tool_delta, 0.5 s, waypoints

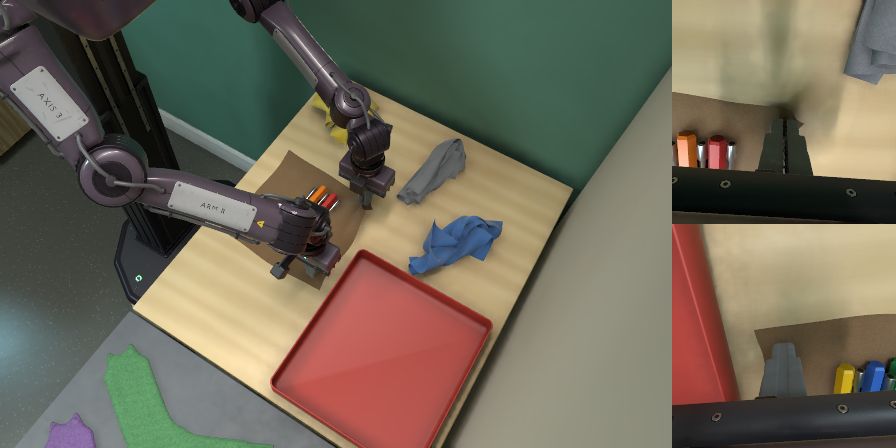R -25 1129 513, 3 100 -2, -85 4 53, 0. L 89 1129 690, 3 100 -2, 85 -4 -53, 2. Base. Camera 1957, 2 88 48, 100 -2 0

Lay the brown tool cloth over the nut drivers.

R502502500498500500532 L500500500500500500503 B500500500
